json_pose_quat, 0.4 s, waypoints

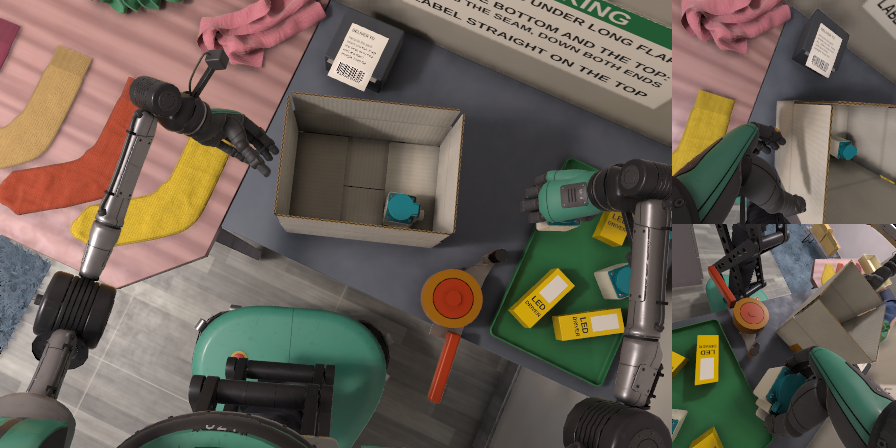R 434 -480 200, 6 -31 -95, -10 94 -32, 63, tips 15 7 124, 21 85 125, 4 84 125, -13 82 122, -27 81 109. L 492 12 175, -57 -73 -38, -53 -3 85, 80, tips 15 1 125, 21 -94 125, 4 -94 125, -13 -95 122, -27 -96 107. Base. Camera 269 -131 1199, 12 2 -99, 8 -100 -1
{"right": {"position": [0.434, -0.480, 0.200], "rotation": [0.024, -0.054, 0.986, -0.159], "gripper": 0.063, "thumb": [0.015, 0.007, 0.124], "index": [0.021, 0.085, 0.125], "middle": [0.004, 0.084, 0.125], "ring": [-0.013, 0.082, 0.122], "little": [-0.027, 0.081, 0.109]}, "left": {"position": [0.492, 0.012, 0.175], "rotation": [0.553, 0.713, -0.425, -0.072], "gripper": 0.080, "thumb": [0.015, 0.001, 0.125], "index": [0.021, -0.094, 0.125], "middle": [0.004, -0.094, 0.125], "ring": [-0.013, -0.095, 0.122], "little": [-0.027, -0.096, 0.107]}, "base": [0.000, 0.000, 0.000]}

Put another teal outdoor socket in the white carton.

{"right": {"position": [0.481, -0.362, 0.276], "rotation": [0.016, -0.039, 0.987, -0.157], "gripper": 0.048, "thumb": [0.015, 0.019, 0.124], "index": [0.021, 0.077, 0.125], "middle": [0.004, 0.079, 0.125], "ring": [-0.012, 0.080, 0.121]}, "left": {"position": [0.492, 0.011, 0.174], "thumb": [0.015, 0.001, 0.124], "middle": [0.004, -0.095, 0.126]}}
